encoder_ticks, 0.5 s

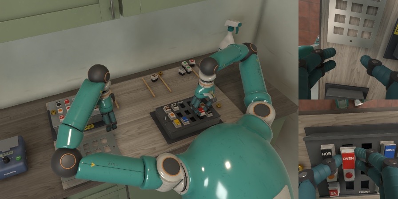R joints 127 66 -52 135 -54 99 -155, 293 -113 1016, 1 3 -100, 18 98 3, 17, tips 0 -17 145, 12 17 147, -12 17 147. L joints 137 94 -68 112 -57 113 52, 394 294 1092, 1 0 -100, 100 -8 1, 41, tips 0 29 146, 12 -28 147, -12 -29 146. Torso joints 367. Base. Camera -344 553 1880, 64 -39 -66, -55 -84 -3
3496,2802,1461,3587,1431,3171,281,17,0,-17,145,12,17,147,-12,17,147,3603,3116,1272,3317,1394,3333,2634,41,0,29,146,12,-28,147,-12,-29,146,367,0,0,2048

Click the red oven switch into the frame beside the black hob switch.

3484,2801,1458,3599,1417,3164,286,2,0,-5,140,12,8,144,-12,7,143,3603,3116,1272,3317,1394,3333,2634,41,0,29,145,12,-28,147,-12,-29,146,367,0,0,2048
